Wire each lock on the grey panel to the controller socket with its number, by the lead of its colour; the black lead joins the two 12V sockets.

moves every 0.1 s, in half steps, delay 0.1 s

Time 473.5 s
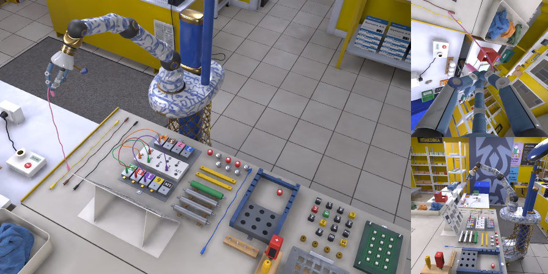C547 R365765557458577452452436440000t500494648i505504649m494504649e428752651

R558500462493500491500e510494497
R558500462493500491500e512496492
R558502461492500493500e513498488
R556502462494498493500e513500488
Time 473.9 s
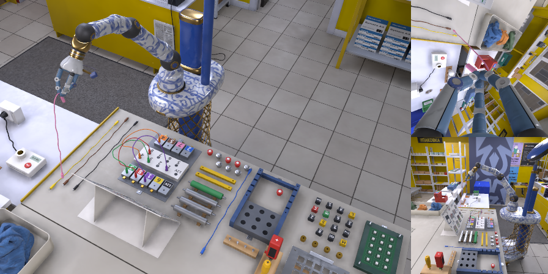C547 R375765550462577448448436443000t500494648i505504649m494504649e429751650

R550502466494498493500
R545502468496498494500
R539502472498498495500
R533502476498498495500
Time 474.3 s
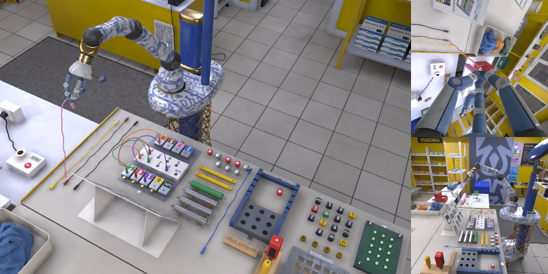C547 R387766542466577445446437445000t500494648i505504649m494504649e432751646

R521502485
R511502494
R504500500
hold
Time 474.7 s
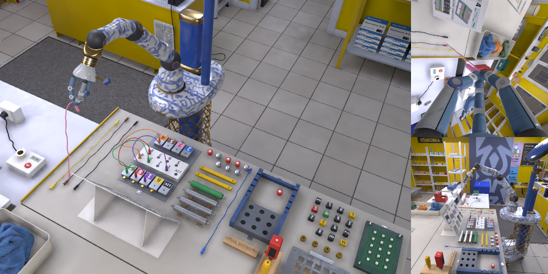C547 R390766540467577445445437445000t500494648i505504649m494504649e433751645

R500498500
hold
hold
hold
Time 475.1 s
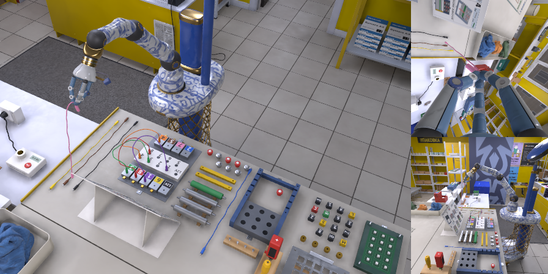C547 R390766540467577445445437445000t500494648i505504649m494504649e433751645

hold
hold
hold
hold
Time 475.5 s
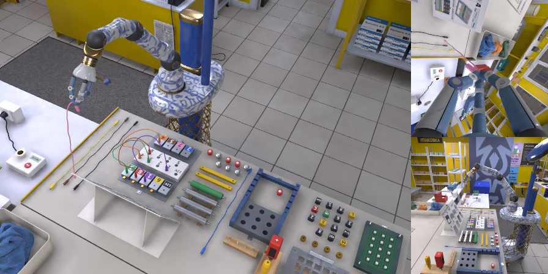C547 R390766540467577445445437445000t500494648i505504649m494504649e433751645

hold
hold
hold
hold
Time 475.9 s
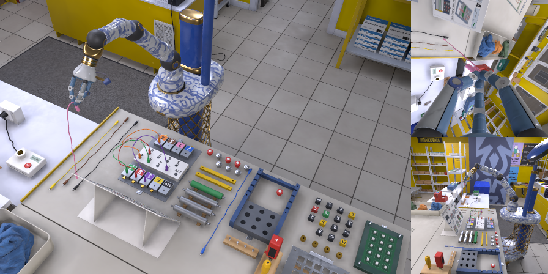C547 R390766540467577445445437445000t500494648i505504649m494504649e433751645

hold
hold
hold
hold
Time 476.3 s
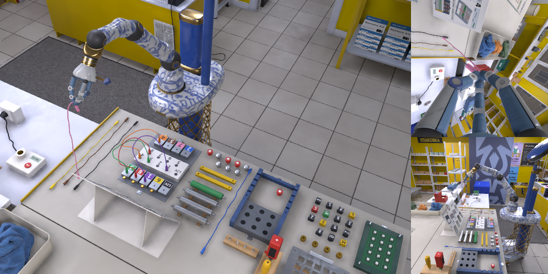C547 R390766540467577445445437445000t500494648i505504649m494504649e433751645

hold
hold
hold
hold
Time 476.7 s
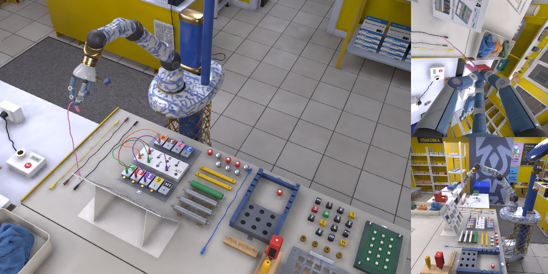C547 R390766540467577445445437445000t500494648i505504649m494504649e433751645

hold
hold
hold
hold
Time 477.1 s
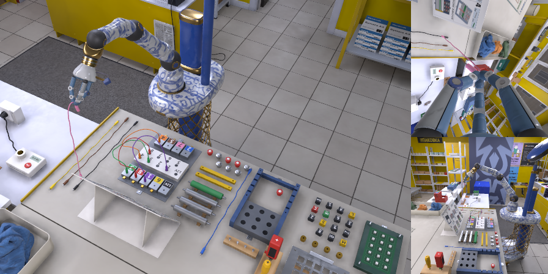C547 R390766540467577445445437445000t500494648i505504649m494504649e433751645

hold
hold
hold
hold
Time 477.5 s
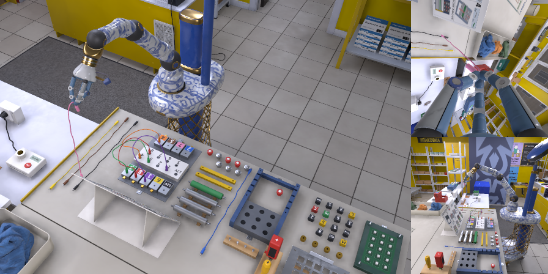C547 R390766540467577445445437445000t500494648i505504649m494504649e433751645

hold
hold
hold
hold
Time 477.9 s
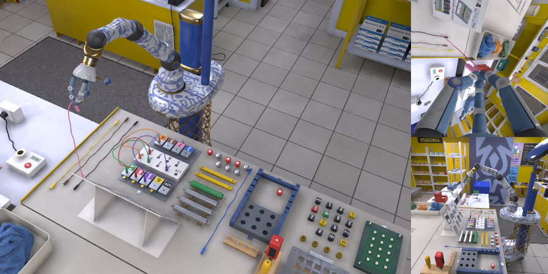C547 R390766540467577445445437445000t500494648i505504649m494504649e433751645

hold
hold
hold
hold
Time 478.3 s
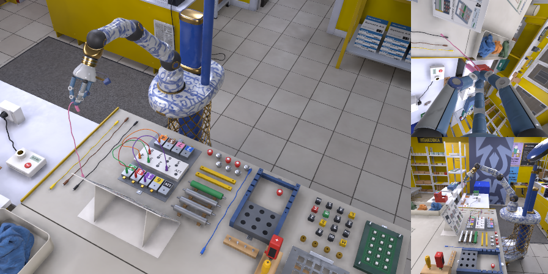C547 R390766540467577445445437445000t500494648i505504649m494504649e433751645

hold
hold
hold
hold
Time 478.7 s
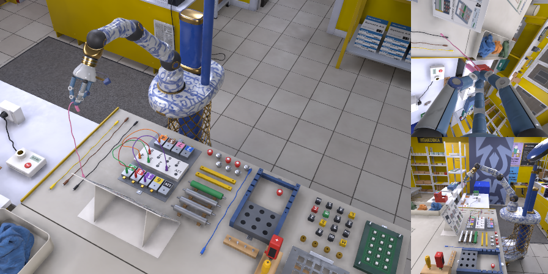C547 R390766540467577445445437445000t500494648i505504649m494504649e433751645

hold
hold
hold
hold
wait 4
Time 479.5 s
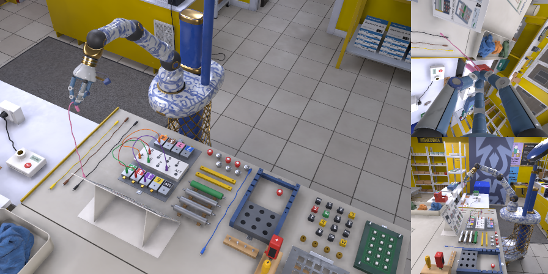C547 R390766540467577445445437445000t500494648i505504649m494504649e433751645

hold
hold
hold
hold
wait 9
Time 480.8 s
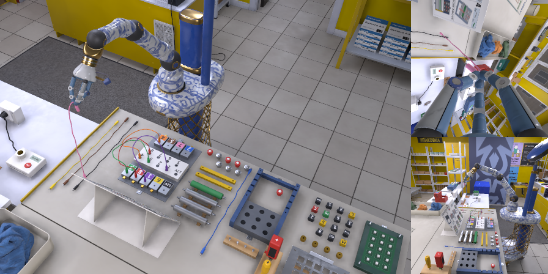C547 R390766540467577445445437445000t500494648i505504649m494504649e433751645

hold
hold
hold
hold
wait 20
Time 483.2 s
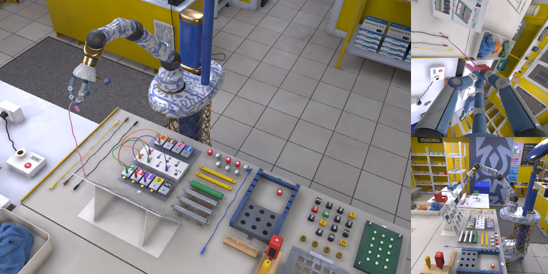C547 R390766540467577445445437445000t500494648i505504649m494504649e433751645

hold
hold
hold
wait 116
R501506487
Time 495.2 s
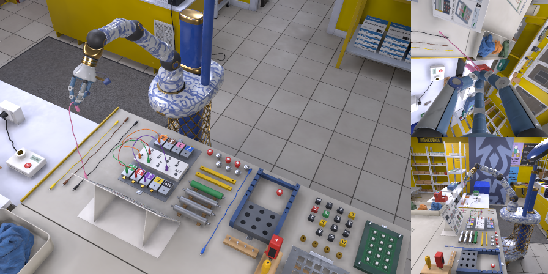C547 R390766540467577445445437445000t500494648i505504649m494504649e433751645

R501512475
R504518463
R505522461
R503522469
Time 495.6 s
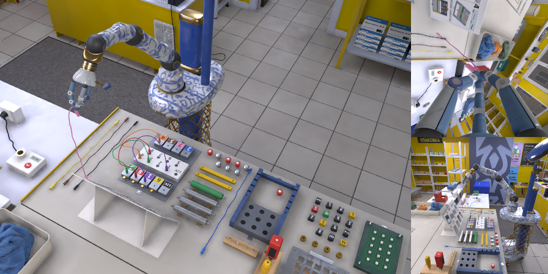C547 R390770533468577445445437445000t500494648i505504649m494504649e433756638

R501522481498500499500
R500520494
R499520502
R503520508
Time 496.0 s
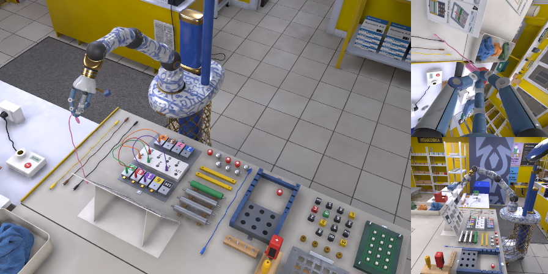C547 R390774531468577444445437445000t500494648i505504649m494504649e433756638

R506520511
R511516521507502494500
R514514531513506488500
R516514541517508485500
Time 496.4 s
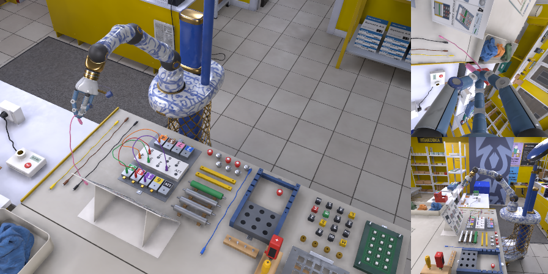C547 R392778534469579447443440444000t500494648i505504649m494504649e432754642

R522518549517510485500
R525522561517510485500e498482532
R531528570517510485500
R533536575517508483500
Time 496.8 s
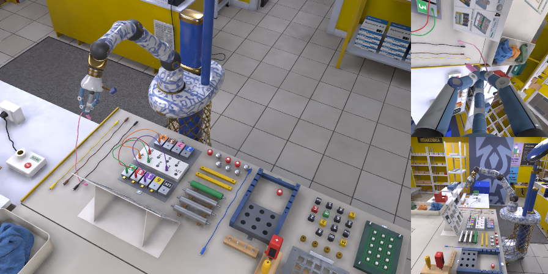C547 R398783547475588459432454442000t500494648i505504649m494504649e433750649

R538542579517508483500
R538554577518508481500
R538566577519510479500
R540576574516510481500e510480547
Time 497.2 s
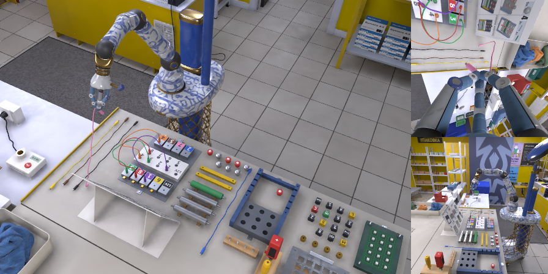C547 R406794563484595471424470442000t500494648i505504649m494504649e436744660

R543584571513510484500e516480547
R547588561506510490500e533476543
R552594555501512496500e548474536
R556594550499512502500e557474529
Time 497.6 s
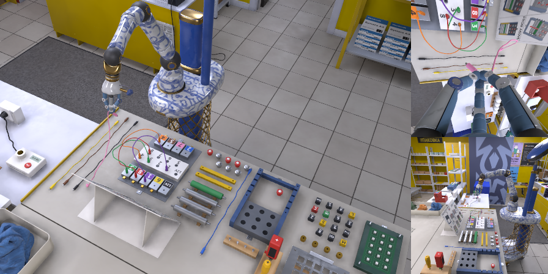C547 R415811575489597477419478446000t500494648i505504649m494504649e440740667

R558592549498512506500e565476521
R569588542493514512500e581478512
R582584537488516519500
R587574523486516525500
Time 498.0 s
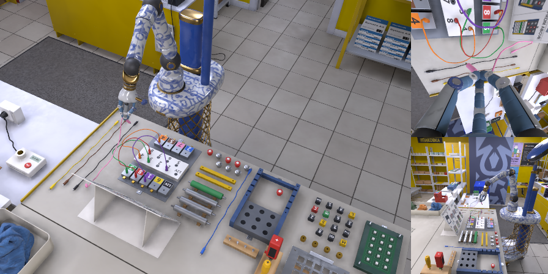C547 R428830584480595475415470456000t500494648i505504649m494504649e455735671

R587566515487514527500
R588562505487510527500
R589558496485506526500
R588552483485504528500
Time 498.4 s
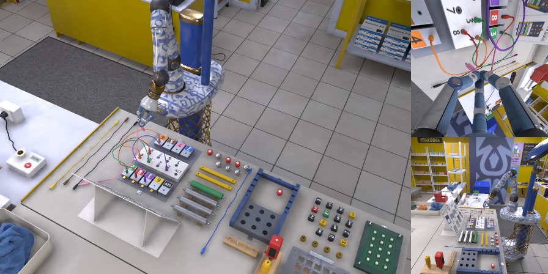C547 R447845587458585468421448467000t500494648i505504649m494504649e462735664

R586550471482504529500
R577552463482504529500
R565554459482504529500
R546552458487502523500
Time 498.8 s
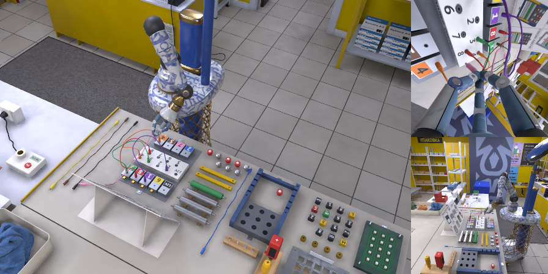C547 R463855579440569460433429477000t500494648i505504649m494504649e459748634

R526550461
R507542466e500548446
R496534471e492536465
R492524477
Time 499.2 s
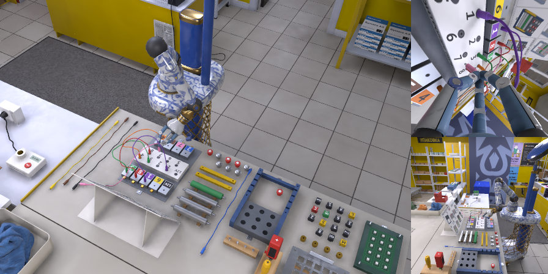C547 R466865572436565459437425479000t500494648i505504649m494504649e461759620

R492514486
R495504491
hold
hold
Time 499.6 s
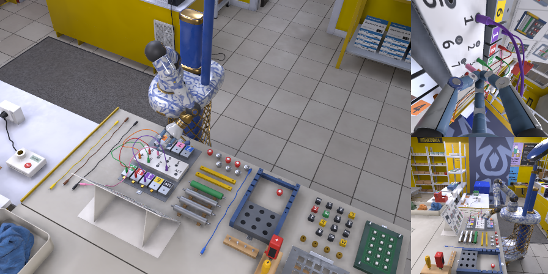C547 R465866570437565459437425479000t500494648i505504649m494504649e460761619

hold
hold
hold
hold
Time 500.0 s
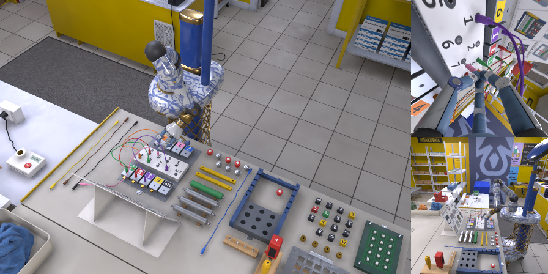C547 R465866570437565459437425479000t500494648i505504649m494504649e460761619

hold
hold
hold
hold
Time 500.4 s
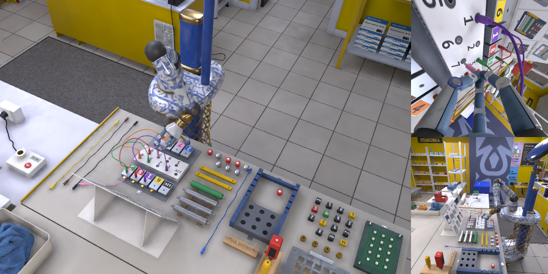C547 R465866570437565459437425479000t500494648i505504649m494504649e460761619

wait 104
R503500499498500499500
R505500498
R505502498498500499500
R503502497
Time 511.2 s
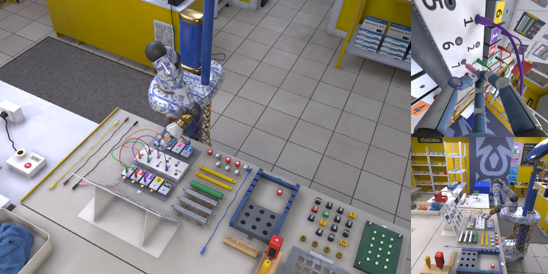C547 R465866569437565458437425480000t500494648i505504649m494504649e460761619

hold
hold
hold
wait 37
R499500502
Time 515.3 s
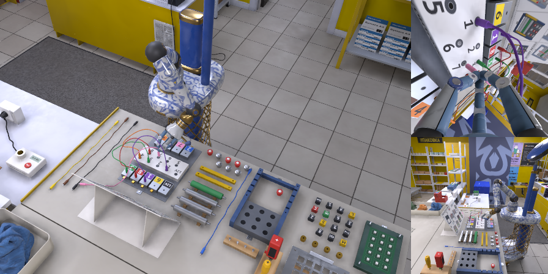C547 R466867569437565458436425480000t500494648i505504649m494504649e461761619

R499502502
hold
R500502500
R500502500
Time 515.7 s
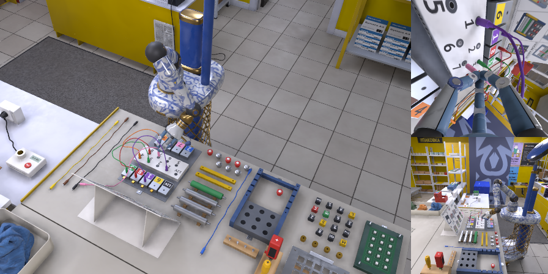C547 R466867569437565458436425480000t500494648i505504649m494504649e461762618

R500502500
R500502500
R500502500
hold
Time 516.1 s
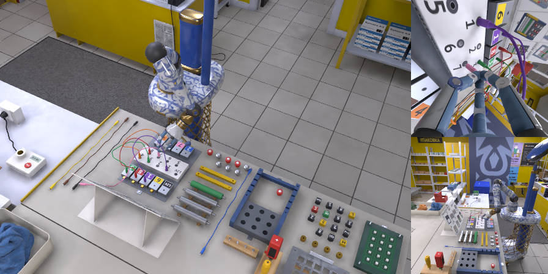C547 R466868569437565458436425480000t500494648i505504649m494504649e461762618

R500502500
hold
hold
R498502499
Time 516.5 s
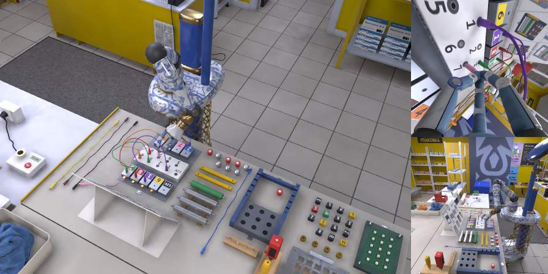C547 R466868569437565458436425480000t500494648i505504649m494504649e461762618

hold
R500502500
hold
R500504500
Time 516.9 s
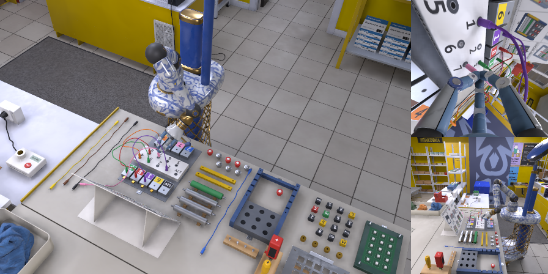C547 R465868569437565458436425480000t500495648i505504649m494504649e461762618

Rt500515491
R500498500
hold
hold
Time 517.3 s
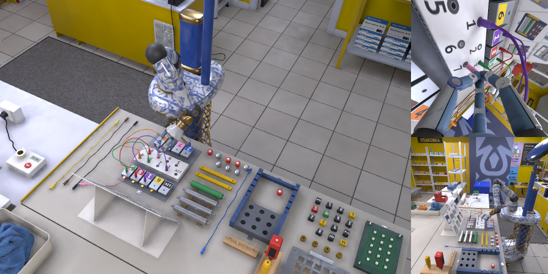C547 R465868569437565458436425480000t500495648i505504649m494504649e461762618

R500500500
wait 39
R500502500
hold
R500502500
R500504500t500515492
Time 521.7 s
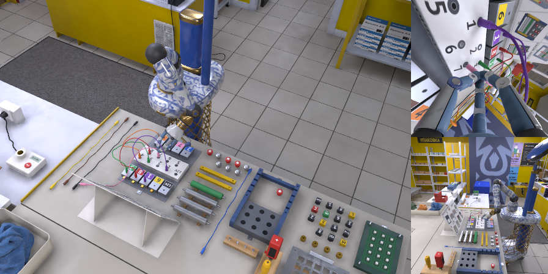C547 R466869569437565458436425480000t500495648i505504649m494504649e461763617

hold
R500504500
R500504500
hold
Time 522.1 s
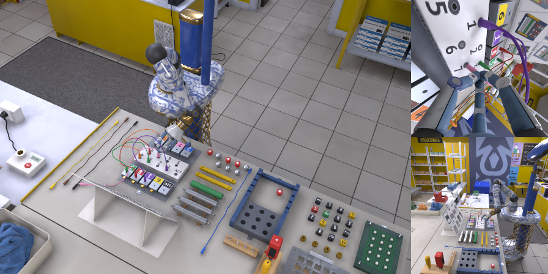C547 R466869569437565458437425480000t500495648i505504649m494504649e461763617

hold
R500500500
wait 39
R497502501
R497504503
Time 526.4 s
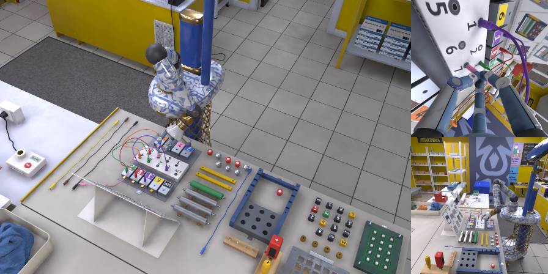C547 R466869569437565458437425480000t500495648i505504649m494504649e461763617

R497506503
R497508503
R497510501
R500510500
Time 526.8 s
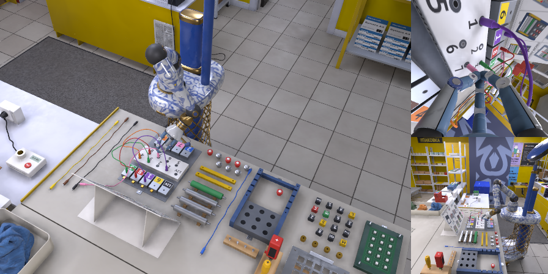C547 R465870569437565458437425480000t500495648i505505649m494505649e461763617

R500510500
Rt500512494i484489490m516490490
Rt500509496i489491493m511492493
R498506499501500498500
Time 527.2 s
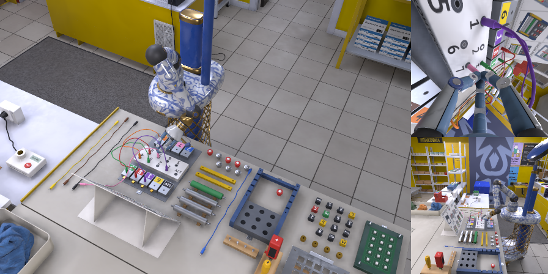C547 R465870570437565457437425480000t500496648i505506649m494506649e461764616

hold
hold
hold
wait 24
R500500500t500508496
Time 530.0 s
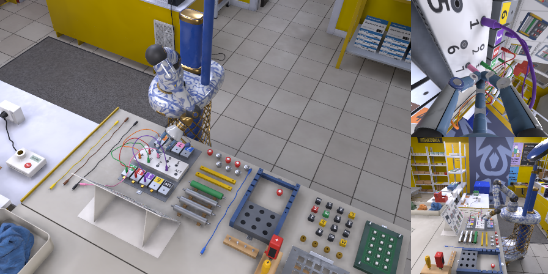C547 R465870570437565457437425480000t500496648i505507649m494506649e461764616

R498496499t500503497i494493495m506494495
R494494498502500494500t500496498i501497497m500498497
R491494496506498490500t500494498i504500497m497500497
R491496496514498482500t500495499i504501498m497501498
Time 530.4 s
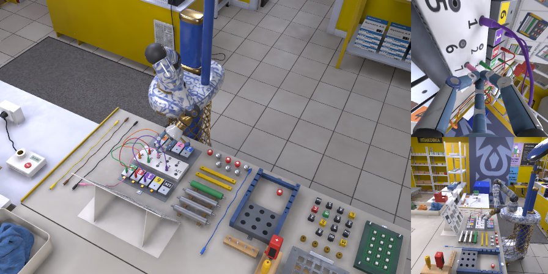C547 R465870569438567458435427479001t500492647i507504648m492504648e460763618

R491496496518496475500i503502499m497502499
R493498495520496471500i503502500m498502500
R495498496520496471500m500501501
R497500497522496472500i500500501
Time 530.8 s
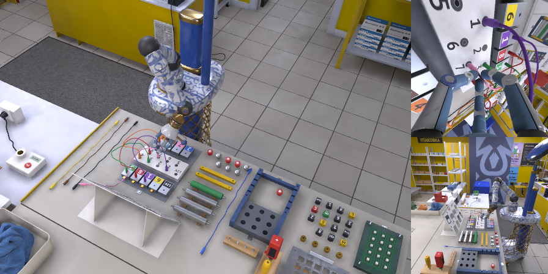C547 R463870569452581466424442469008t500488647i511506646m490506646e452758624

R495502496522496472500i499500500
R493504497522498472500e445512515
R495504496522498472500i499500500
R495506496522498472500
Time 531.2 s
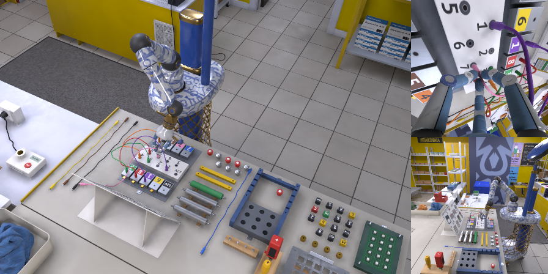C547 R463870568470593479416464460008t500488647i510506646m490506647e443758628

R495506496520498471500
R493508495520500471500
R493508495519500473500
R497506497514498482500
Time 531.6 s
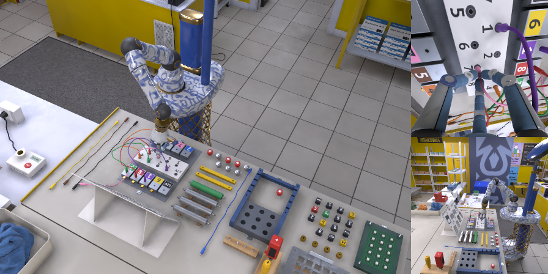C547 R462872568490599493411488456007t500488647i510506647m490506647e432764630

hold
hold
hold
hold
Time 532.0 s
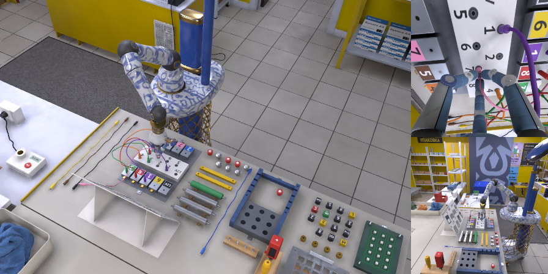C547 R462872568496600497411495455007t500488647i510506647m490506647e428768629

Rm500499499
Ri495497500m505497500
R501502503
R503504503t500501499i499499499m501499499
R501508503t500508497i492496495m508495495
R500512500
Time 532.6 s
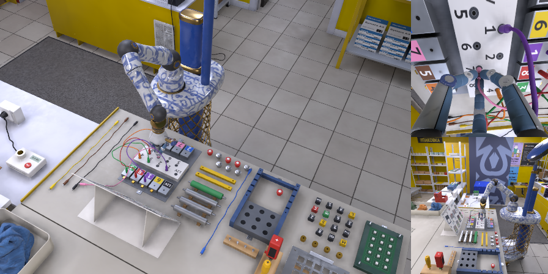C547 R463872568495600497411495455005t500488647i509504647m491505647e428768629

R500512500i492496496
R500516500
R500518500
R500518500
